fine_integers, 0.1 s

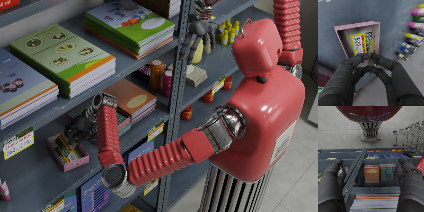R 291 1 1357, 0 0 -100, 0 100 0, 126, tips 18 -74 147, 18 74 147, -18 74 147, -18 -74 147. L 578 385 973, 42 40 -81, 30 79 54, 0, tips 18 3 145, 18 -6 146, -18 -7 146, -18 3 145. Camera -472 1240 2294, 45 -62 -64, -76 -64 8
29137,56,135653,-29,-31396,-12,12610,1842,-7385,14667,1842,7365,14673,-1842,7365,14673,-1842,-7367,14672,57798,38507,97287,5916,26420,7194,0,1840,334,14485,1842,-591,14605,-1842,-650,14598,-1842,295,14472

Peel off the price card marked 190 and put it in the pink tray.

29112,58,135660,-29,-31402,-11,12610,1842,-7381,14669,1842,7362,14675,-1842,7362,14674,-1842,-7362,14674,58213,39031,95396,5887,26859,6174,0,1840,-2532,12484,1842,3994,10320,-1842,3739,10711,-1842,-3716,11219
